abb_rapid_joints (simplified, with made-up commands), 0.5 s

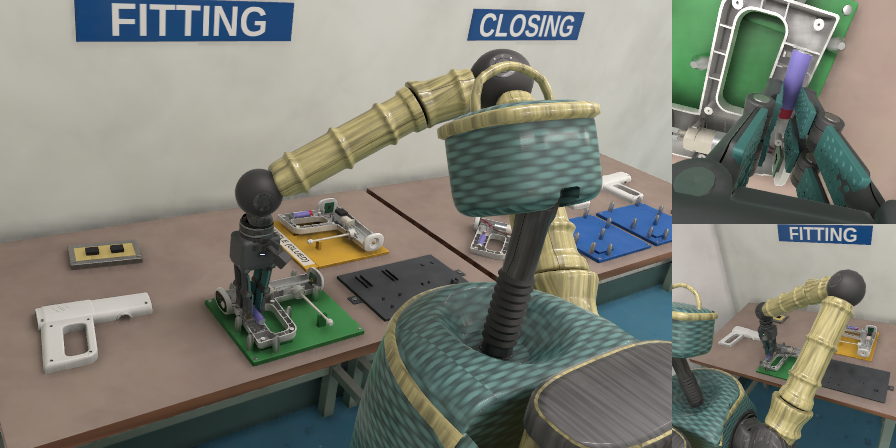R joints 136 16 54 115 -53 -59 73, 586 59 67, 0 0 -100, -1 100 0, 13. Torso joints 501. Camera -377 594 791, 72 -54 -44, -54 -83 12
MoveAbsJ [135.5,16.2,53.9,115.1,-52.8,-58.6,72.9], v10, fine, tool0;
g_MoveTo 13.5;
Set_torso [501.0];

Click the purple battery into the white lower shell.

MoveAbsJ [135.0,15.8,53.0,115.3,-53.6,-57.4,73.1], v30, fine, tool0;
g_MoveTo 8.7;
